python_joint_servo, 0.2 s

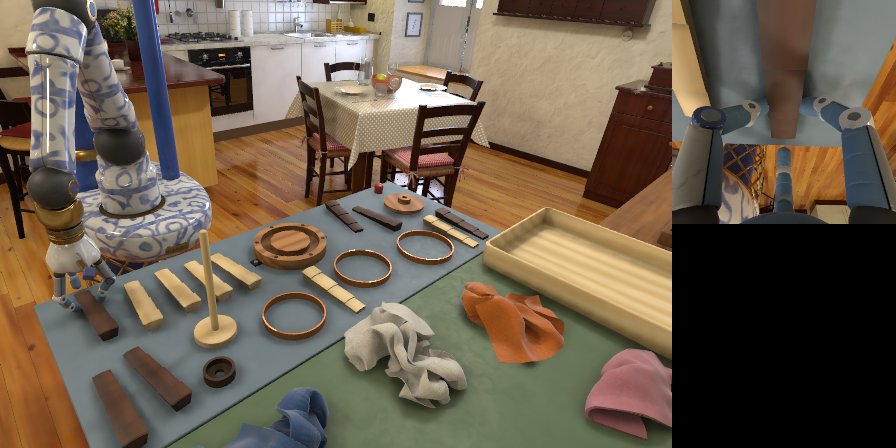R joints 28 21 -9 134 3 27 77, 310 -190 17, -5 0 -100, -44 -90 2, 55, tips 0 -25 147, 21 13 146, -50 29 147. Torso joints 482. Base. Camera 1155 -274 598, -65 59 -49, 66 75 4
arm.servo_j([0.483, 0.358, -0.158, 2.347, 0.054, 0.476, 1.351])
arm.gripper.move(0.055)
arm.move_thumb(0.000, -0.025, 0.147)
arm.move_index(0.021, 0.013, 0.146)
arm.move_middle(-0.050, 0.029, 0.147)
torso.move(0.482)
base.move(0.000, 0.000, 0.000)

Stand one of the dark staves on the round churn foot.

arm.servo_j([0.500, 0.297, -0.150, 2.357, 0.073, 0.499, 1.323])
arm.gripper.move(0.041)
arm.move_thumb(0.000, -0.020, 0.146)
arm.move_index(0.016, 0.006, 0.144)
arm.move_middle(-0.051, 0.029, 0.147)
